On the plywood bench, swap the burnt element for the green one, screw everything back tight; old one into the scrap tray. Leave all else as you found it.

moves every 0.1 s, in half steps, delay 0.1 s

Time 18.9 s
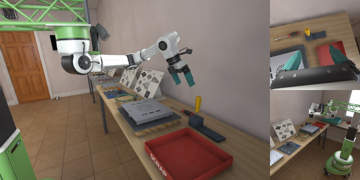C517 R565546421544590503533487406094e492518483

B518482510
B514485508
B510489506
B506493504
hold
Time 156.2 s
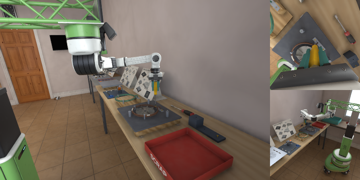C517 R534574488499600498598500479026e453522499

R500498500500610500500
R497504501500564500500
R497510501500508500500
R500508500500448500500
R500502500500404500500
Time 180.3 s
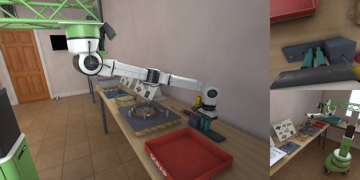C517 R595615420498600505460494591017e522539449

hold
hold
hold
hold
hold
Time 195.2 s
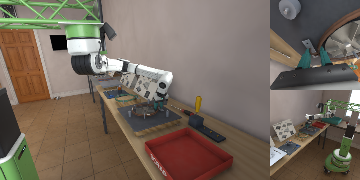C517 R536603476489591541404501472033e475525494

R500448500
R501442498e494484504
R502426494499502502500e490494505
R503414484499506502500e492500504
R508432456498518499500
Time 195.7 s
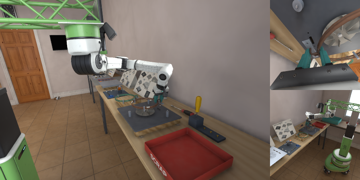C517 R536586475489591541404501474033e473521495

R516462425498532499500
R523484404499542497500e550480483
R526490395499548497500e562460476
R523494390501550498500e571450471
R522496389501550498500e571468464
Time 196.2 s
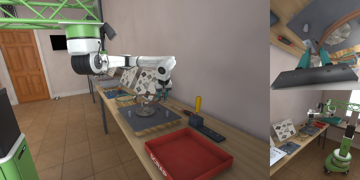C517 R541578456504591541400503503033e483516492

R519496390501548498500e567488463
R514494393499548497500e558500464
R508494393496550499500e552502462
R503494394496550499500e551500460
R501496393499550497500e555498455
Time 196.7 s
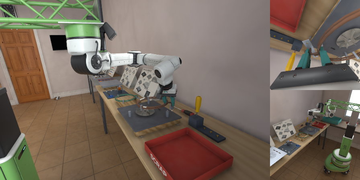C517 R546577427525591533412507547033e499512482

R501496395499550497500e553498454
R499496401499550497500e548494457
R496492404498548499500e543494457
R492494409498548499500e537496457
R489496410496550499500e528516465
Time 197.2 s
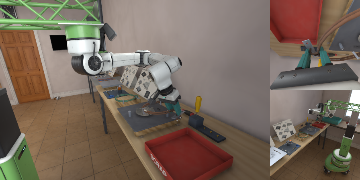C517 R546576399540590516443510582033e512512471

R486498413496550499500
R488496416496548499500
R488496422498548499500
R488502427498548499500e520502471
R491506432497548501500e516500476
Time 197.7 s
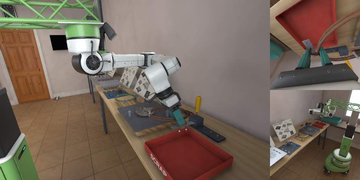C517 R543576374543590491490514599033e520515461

R491508436497548501500e513504479
R490510442496548501500e508506482
R490514446496546499500e508508490
R493518451496540499500e507516485
R493526458496536499500e506518489
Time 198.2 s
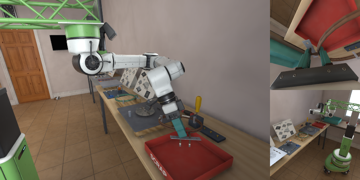C517 R541580358534589470534518592033e523518457

R495540471497526497500e502524492
R497552484499514497500e501532492
R498544493
R500528500
R499514502
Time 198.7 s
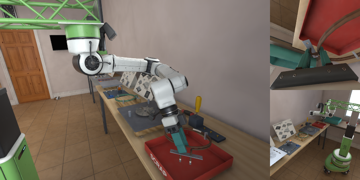C517 R540590352529588462549520585033e523524456

hold
R500500500
hold
R500498500503502499500
hold
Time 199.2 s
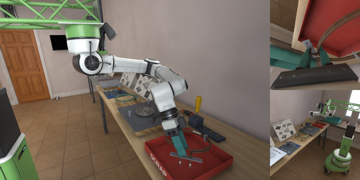C517 R540592352529588462549520585033e523526456

R499498502501500498500
hold
hold
R500524500503500499500
R500548500
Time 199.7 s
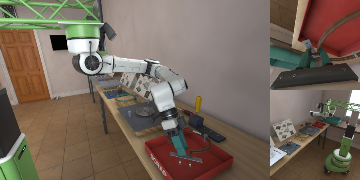C517 R540592352530588462549520585033e522526456

R500558500e496534494
R499552502e496528494
R500540500e497520495
R500524500e499512496
R499512502e501506498
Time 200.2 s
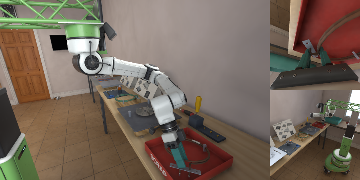C517 R540606352530588462549520585033e521534454

R499508502502500501511e501504498
R500506500e503498497
Re503498497
R502504501500500500500
hold
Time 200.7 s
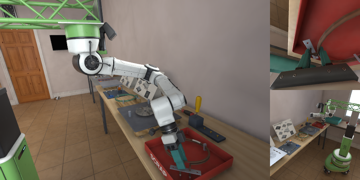C517 R540607352530588463549519585035e521534454

hold
hold
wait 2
Re493516502
Re479544508
Re467564510
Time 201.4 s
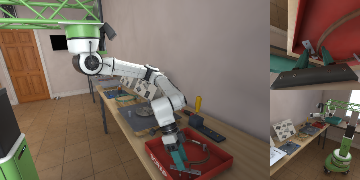C517 R540607352530588462549520585044e519539455

Re462570507
Re459572503
Re458570499
Re458568495
Re457568490
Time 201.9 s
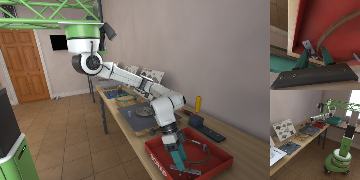C517 R540607352530588462549520585044e510554456

Re454566485
Re465550486
hold
hold
hold
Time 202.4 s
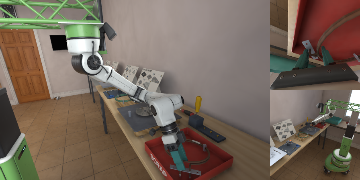C517 R540608352530588462549520585044e501567454

R490472511
R482442523
R478422529
R481418525
R490418530
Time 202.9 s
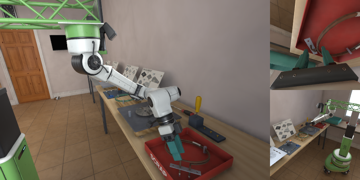C517 R537597356530588462549520585044e502564457

R503424541
R522446562
R536472581e463470562
R544488597
R545492599
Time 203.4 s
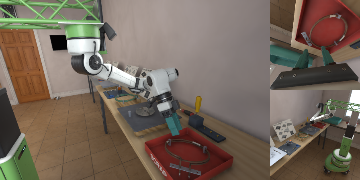C517 R541581373530588462549519585044e496554471

R545494601499498502500
R540496604501494504497
R527496604502488507500
R514498604503482509500e450482536
R499500605503472516500e448482536
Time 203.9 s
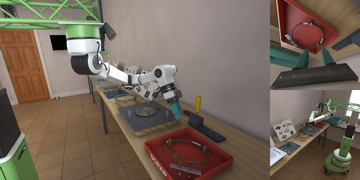C517 R550580398529589464545521587044e484552480

R484502606504466520500e445484533
R471504606504458520500e442486529
R463504608505452523500e438484528
R456506610507448523500e439484524
R456506610510446522500e440482522
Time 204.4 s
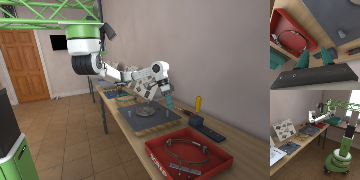C517 R545580426523594475509523597041e468548489

R456506610510446520500e441482521
R456504610509446518500e441478519
R454504609510446516500
R454504609512446514500
R456504608515444513500
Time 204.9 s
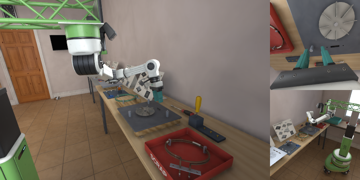C517 R533582456514599492458513590041e451543494

R456504608515444511500e450474511
R454502609515446507500e449450515
R454502609515446505500e449452513
R454502609518444504500e456472505
R456502608518444502500e462486500
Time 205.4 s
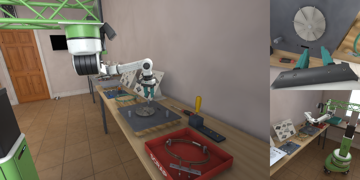C517 R519583488504599512416497553041e435534497

R456502610519446500500e465488499
R454502609521446499500e469490498
R454502609522446497500e472494497
R456502608523448495500e476496496
R457502606521450492500e480500496
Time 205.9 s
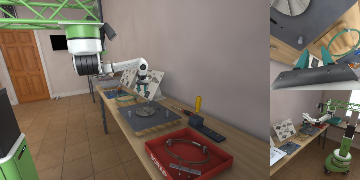C517 R508584514495596528401492509041e428532496

R459506600521454492500e485506495
R467522582517466493500e489512494
R479534558512480496500e496516494
R489534534e499516496
R494526517503498499500e499510497
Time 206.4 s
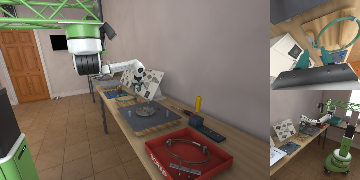C517 R498588538488591540404499473041e425534495

R498518506e501508498
R499510502
R502504501
hold
R500500500
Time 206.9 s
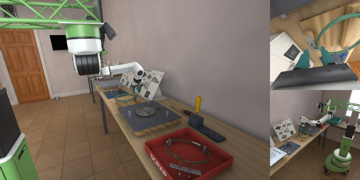C517 R498593540488591541404500472041e425536494

hold
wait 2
R498516508
R492534516
R491544520
R494542519
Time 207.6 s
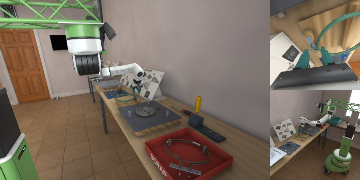C517 R497598543488591541404500472041e425539493

R496534513
R497522510
R498512506
hold
hold
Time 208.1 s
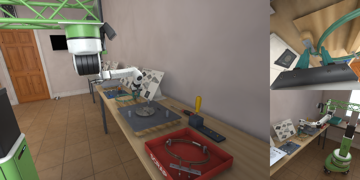C517 R496604545488591541404500472041e425542492

R500498500500500500460
hold
hold
hold
hold
hold
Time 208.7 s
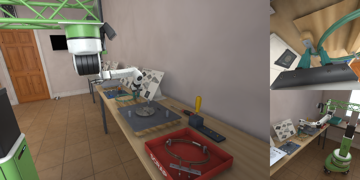C517 R496604546488591541404500472033e426542492

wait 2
R498488499
R498476499
R500464500e498476508
R501456498e499470510
R501450498
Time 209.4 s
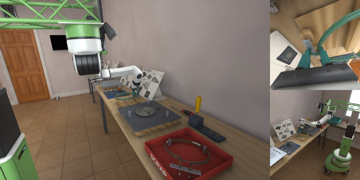C517 R496598545489591541404501472033e424538494

R500442500
R501426496
R506416489e503458511
R518434466e507462511
R533462444e518480508
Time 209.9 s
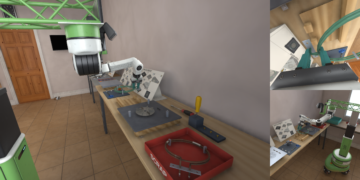C517 R497581544489591541404501472033e424531495

R544484424e532500506
R550494413e538506506
R551500407e547490509
R551500409e550460514
R551498409e554456514
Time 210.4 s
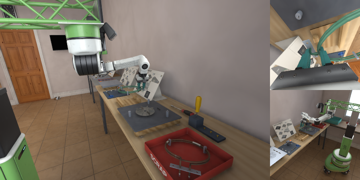C517 R509578522489590541404501472033e432529497

R551498409e565472509
R551500407e570484504
R551500409e574498499
R551498409e582492495
R551500409e583496491
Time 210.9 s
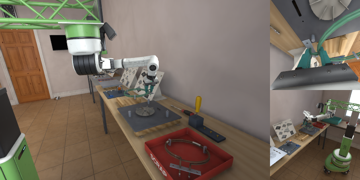C517 R525579496489591541404501472033e453522499

R549500409e584492488
R547504414499500502500e583494483
R536516436e568488484
R523532457e546494488
R511546478e528500490
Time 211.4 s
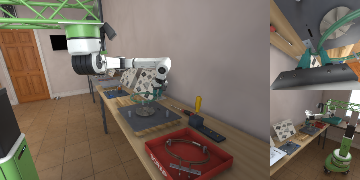C517 R535582478488590541404501471033e470521496

R505552491e515508494
R501544498e508510496
R498530499e503514497
R498516499e503510497
R500508500e503504499
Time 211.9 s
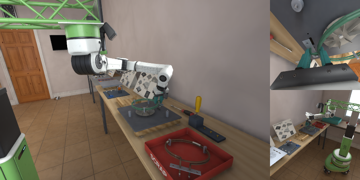C517 R536593476488590541404501472033e474523494

R500502500e503502499
Re503500499
R499498497
hold
hold
hold
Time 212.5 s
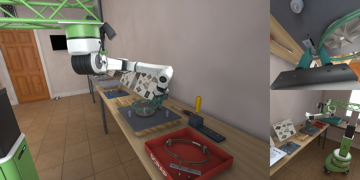C517 R536594476488591541404501472033e474524494

R499506502
R499514502
R497522501
R498526499
R499530497
R501528498499500502500
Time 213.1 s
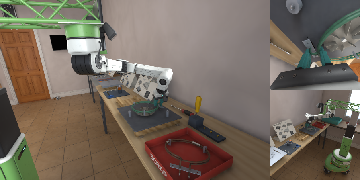C517 R536599476488591541404501472033e474527494

R500520500e505506497
R498514499e503504499
R498508499e503502499
R501504498
hold
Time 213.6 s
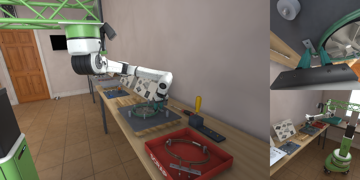C517 R536604476488591541404500472033e474530493

hold
hold
R498498499
hold
hold
hold
R498500499500500500511
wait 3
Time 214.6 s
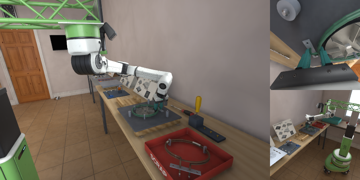C517 R536605476489591541404501471034e474530493

hold
hold
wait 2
R503474490
R507448479
R507436471e519466500
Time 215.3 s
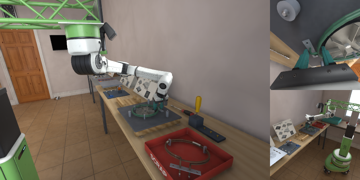C517 R536603475488591541404500472044e475529493

R510438470e528448499
R519444456e549446486
R529456438e565450475
R541476421e583464460
R548492411e588490449
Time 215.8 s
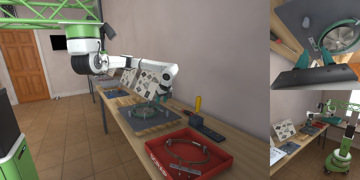C517 R541588464488591541404500472044e485517491

R552502405e586508444
R552502405e581516438
R550502405e579508433
R550502405e579490425
R552502405e574488421
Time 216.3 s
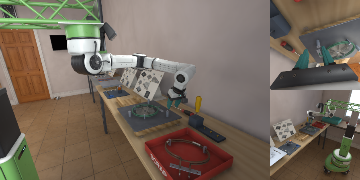C517 R554587440488590541404500471044e507517476

R553502408e567500419
R555506415496500499500e554510425
R558510426492500498471e543518432
R561516442487500496500e529518449
R565526456481502494500e518520464
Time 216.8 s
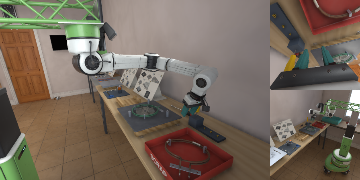C517 R569589416488591539404500471044e524517455

R571532475475502492500
R575538489471502491500
R578542500468502489500
R578546507466502489500
R568550510470502490500
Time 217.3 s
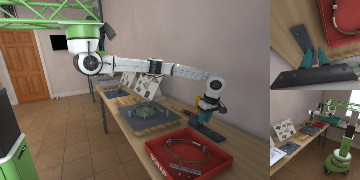C517 R588598410494598517404499472019e527526448

R552554509477502493500
R528552505487500494500
R510548503e496522492
R501532503499500497500
R499516502
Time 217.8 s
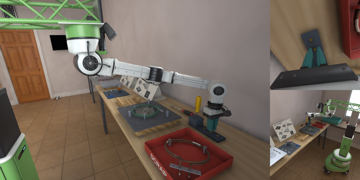C517 R599611411499600500404499473015e526535444

R500506500
hold
R500500500
hold
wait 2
R500504500
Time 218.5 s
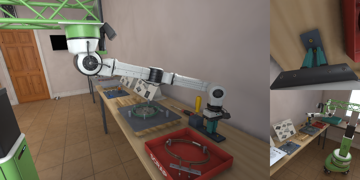C517 R600614411500600500404500473015e526536444

R500510500500500500485
hold
hold
hold
hold
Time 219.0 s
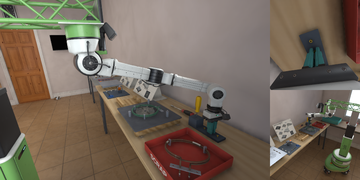C517 R600615411500600500404500473008e526537443

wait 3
R500486500
R498470499
R488444498
R472428495
R446428491e479464558
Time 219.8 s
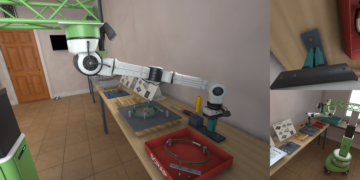C517 R599609411500600500404500473008e526534446

R423440485e471472564
R413450488e464478564
R414456499e464486558
R420464518e457486562
R427474535e453490560
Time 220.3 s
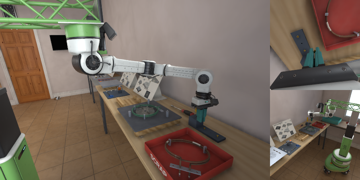C517 R580593409501600500404501473008e517527462

R437484557e443492564
R444492574e435496565
R449498586e429498563
R452502594e426500558
R455502599e423498555
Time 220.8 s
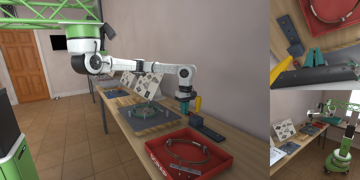C517 R563589425500600500404500473008e501525479

R455502599e421498550
R454502596e421498543
R454502596e420496539
R454502596e419496535
R456504595e423492529
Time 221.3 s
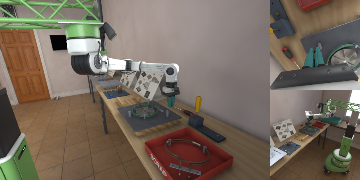C517 R550590453500600500404500473008e475525494

R464514579
R472524558
R486528531
R494526511
R500518500
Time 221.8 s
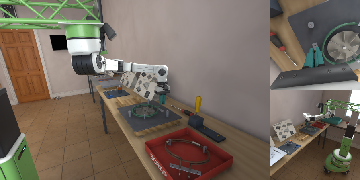C517 R542594469500600500404500473008e465526496

R502510501
hold
hold
R499500497
hold
